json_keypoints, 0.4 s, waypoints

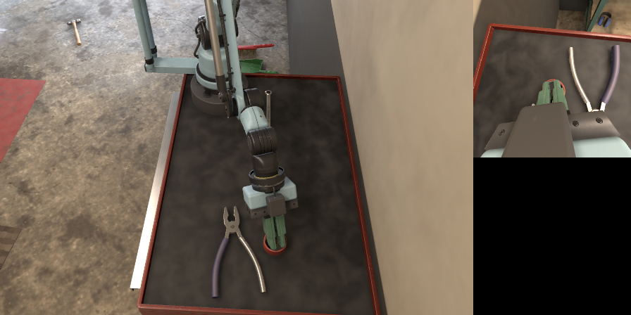R 448 151 32, 54 18 -82, 32 -95 0, 9. Camera 776 86 747, -60 -3 -80, -5 100 0
{"arm": {"points": [383.2, 129.5, 130.3, 443.5, 165.2, 31.8, 452.8, 137.8, 31.9]}}

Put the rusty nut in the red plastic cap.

{"arm": {"points": [383.2, 129.5, 132.9, 441.1, 172.3, 34.4, 455.3, 130.7, 34.5]}}
